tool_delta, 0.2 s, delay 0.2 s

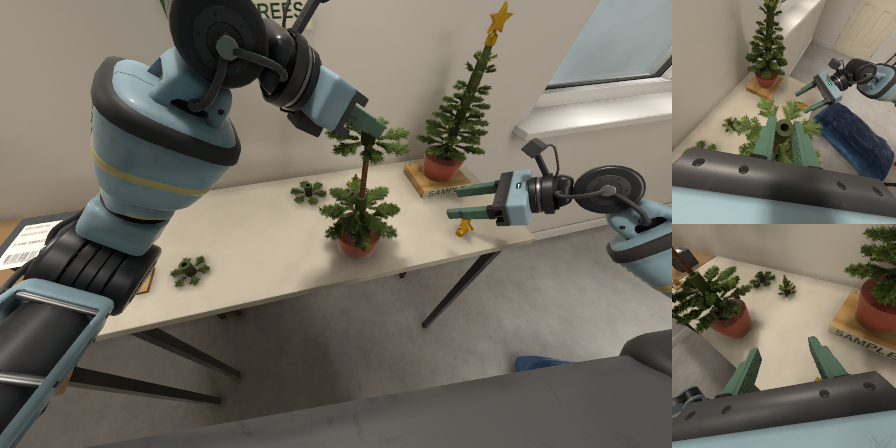R 263 358 362, -69 57 44, 53 0 85, 66. L 48 169 331, 70 59 39, 49 0 -87, 22. Base. Head -8 50. Camera 1272, 0 77 64, 100 0 0

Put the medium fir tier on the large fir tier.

R500500500 L450500536500500500495 B500500500
